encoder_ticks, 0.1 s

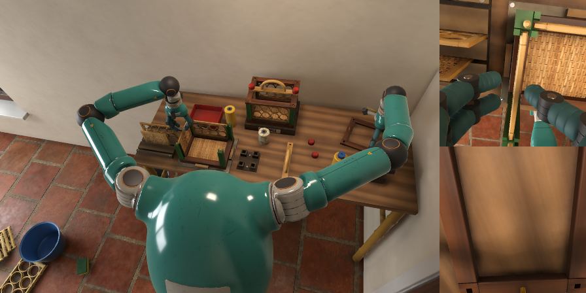R joints 79 87 -67 58 101 -80 14, 511 -604 38, -1 0 -100, 91 -41 0, 126, tips 0 -101 126, 12 102 129, -12 102 129. L joints 106 72 -68 116 -81 95 -26, 447 199 151, 0 5 -100, -8 -100 -5, 21, tips 0 19 145, 12 -18 146, -12 -18 146. Torso joints 414. Base. Camera -303 -187 1106, 56 18 -81, 13 -98 -13
2943,3032,1285,2702,3195,1141,2204,126,0,-101,126,12,102,129,-12,102,129,3249,2866,1277,3365,1131,3131,1750,21,0,19,145,12,-18,146,-12,-18,146,414,0,0,2048

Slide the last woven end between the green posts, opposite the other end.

2943,3033,1285,2704,3195,1141,2206,126,0,-101,126,12,101,128,-12,101,128,3252,2922,1291,3355,1163,3143,1874,23,0,20,145,12,-19,146,-12,-20,146,414,0,0,2048
